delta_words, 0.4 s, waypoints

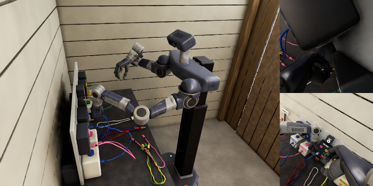R -118 608 1254, -11 96 -26, -87 -22 -45, 23, tips 15 27 124, 23 66 125, 7 66 125, -10 40 66, -21 40 59. L -310 817 1097, -39 61 69, -19 -78 59, 8, tips 13 -37 124, 24 -59 125, 6 -61 126, -10 -43 56, -22 -42 50. Base. Camera 1014, 1 51 86, 100 -2 0

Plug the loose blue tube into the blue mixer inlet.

R right 0 tipaway 0t500500500i500500500m500500500r500500500l501500499 L left 2 away 2 tipaway 0 close 8t504481493i498510497m500511495r500501500l500500500 B500500500
